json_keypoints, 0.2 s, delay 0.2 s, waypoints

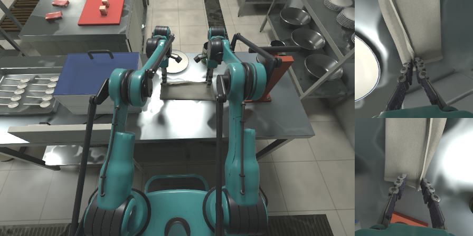R 672 -195 37, -26 2 -97, 96 -6 -26, 40. L 682 49 38, -26 2 -97, -96 6 26, 8. Camera 49 -3 797, 46 -1 -89, -3 -100 0
{"right": {"points": [703.0, -196.5, 152.8, 643.0, -192.7, 44.8, 700.7, -196.4, 29.2]}, "left": {"points": [712.6, 47.0, 153.9, 668.3, 49.7, 41.5, 694.9, 48.1, 34.4]}}

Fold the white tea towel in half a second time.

{"right": {"points": [703.1, -197.0, 191.8, 643.6, -200.4, 82.5, 707.9, -193.3, 67.4]}, "left": {"points": [672.4, 48.1, 193.9, 609.5, 51.9, 86.5, 673.8, 48.0, 69.4]}}
